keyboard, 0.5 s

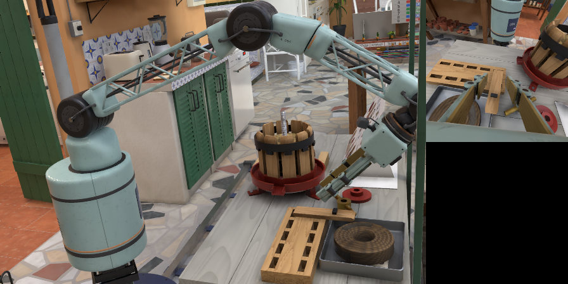R 253 565 1120, -68 69 24, 34 1 94, 59. Base. Camera 690, -4 33 94, 99 13 0

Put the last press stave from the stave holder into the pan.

> d4 f10 s2 i1 e3 j2
